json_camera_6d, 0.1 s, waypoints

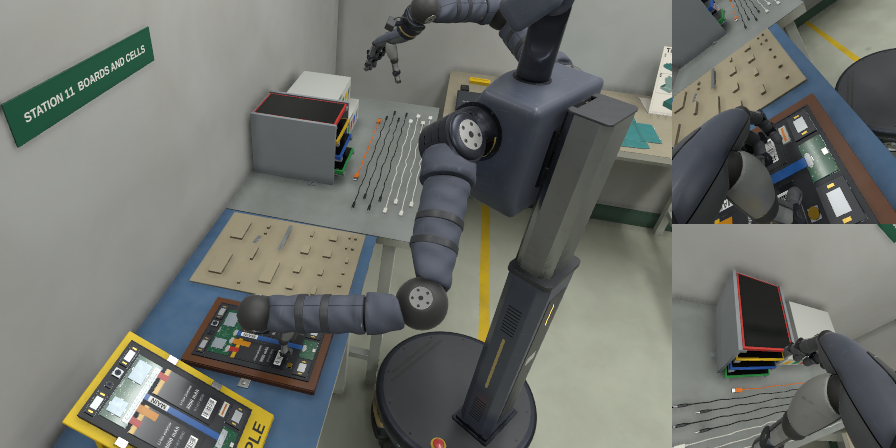R 132 -429 1437, -4 79 61, -67 -48 57, 96, tips 15 -12 123, 21 106 124, 4 106 125, -13 107 122, -28 104 102. L -95 265 1152, 9 80 59, -24 59 -77, 36, tips 15 -12 114, 15 -84 117, 6 -43 74, -10 -41 66, -21 -39 59. Base. Camera 957, 5 -79 -61
{"right": {"position": [0.132, -0.429, 1.437], "rotation": [-0.740, 0.383, -0.553, -0.672, -0.475, 0.568], "gripper": 0.096, "thumb": [0.015, -0.012, 0.123], "index": [0.021, 0.106, 0.124], "middle": [0.004, 0.106, 0.125], "ring": [-0.013, 0.107, 0.122], "little": [-0.028, 0.104, 0.102]}, "left": {"position": [-0.095, 0.265, 1.152], "rotation": [0.966, 0.073, -0.247, -0.241, 0.592, -0.769], "gripper": 0.036, "thumb": [0.015, -0.012, 0.114], "index": [0.015, -0.084, 0.117], "middle": [0.006, -0.043, 0.074], "ring": [-0.010, -0.041, 0.066], "little": [-0.021, -0.039, 0.059]}, "base": [0.000, 0.000, 0.000]}

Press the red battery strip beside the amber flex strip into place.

{"right": {"position": [0.132, -0.429, 1.436], "rotation": [-0.739, 0.383, -0.553, -0.672, -0.475, 0.569], "gripper": 0.096, "thumb": [0.015, -0.012, 0.123], "index": [0.021, 0.106, 0.124], "middle": [0.004, 0.106, 0.125], "ring": [-0.013, 0.107, 0.122], "little": [-0.028, 0.104, 0.102]}, "left": {"position": [-0.147, 0.260, 1.124], "rotation": [0.966, 0.076, -0.248, -0.243, 0.594, -0.767], "gripper": 0.042, "thumb": [0.015, -0.008, 0.119], "index": [0.015, -0.087, 0.121], "middle": [0.006, -0.044, 0.074], "ring": [-0.010, -0.041, 0.066], "little": [-0.021, -0.039, 0.059]}, "base": [0.000, 0.000, -0.001]}
